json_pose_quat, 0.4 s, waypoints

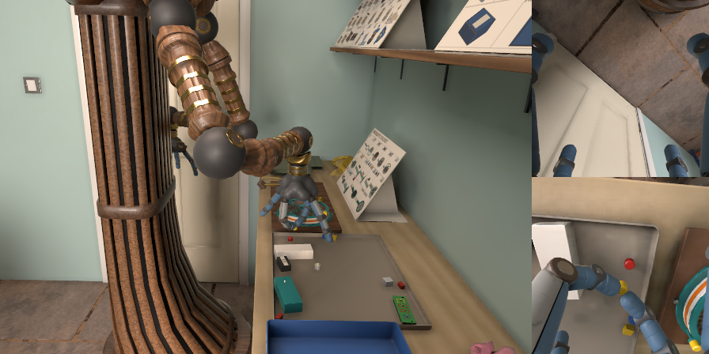R 433 -198 58, 0 0 -100, 65 76 0, 8, tips 0 -13 163, 135 0 167, 0 14 163, -126 0 172. L -117 518 1, 0 0 -100, 0 -100 0, 195, tips 0 110 179, 110 0 179, 0 -110 179, -110 0 179. Base. Camera 337 -1375 611, 0 95 -31, 100 1 2
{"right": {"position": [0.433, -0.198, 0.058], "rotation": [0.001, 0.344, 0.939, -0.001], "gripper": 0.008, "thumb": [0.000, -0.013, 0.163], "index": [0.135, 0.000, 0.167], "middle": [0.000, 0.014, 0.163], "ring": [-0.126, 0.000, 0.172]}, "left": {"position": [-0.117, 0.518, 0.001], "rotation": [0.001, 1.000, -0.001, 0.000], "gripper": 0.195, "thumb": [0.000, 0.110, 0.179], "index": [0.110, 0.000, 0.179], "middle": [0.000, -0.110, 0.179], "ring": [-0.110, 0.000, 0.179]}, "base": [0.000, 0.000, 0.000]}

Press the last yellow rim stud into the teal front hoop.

{"right": {"position": [0.424, -0.134, 0.090], "rotation": [0.001, 0.342, 0.940, -0.002], "gripper": 0.000, "thumb": [0.000, -0.011, 0.161], "index": [0.136, 0.000, 0.166], "middle": [0.000, 0.009, 0.160]}, "left": {"rotation": [-0.001, 1.000, 0.000, -0.001]}}
